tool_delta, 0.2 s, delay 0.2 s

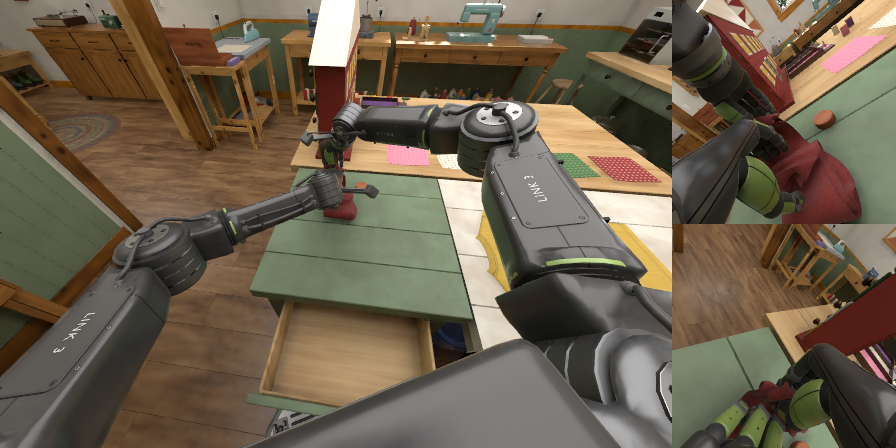R -21 434 603, 1 100 -3, -39 3 92, 0, tips 15 33 124, 22 47 125, 3 46 125, -12 47 121, -28 49 109. L -1 462 517, 2 95 30, -4 30 -95, 56, tips 15 -11 125, 21 -82 125, 4 -83 125, -13 -82 122, -28 -85 109. Base. Head -18 49. Camera 1305, 0 75 66, 100 0 0

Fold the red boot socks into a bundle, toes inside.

R500500500t505537482i496479488m503490494r500500500l500500500 L475539440495502508501t500500500i500499500m500500500r500500500l500500500 B500500500
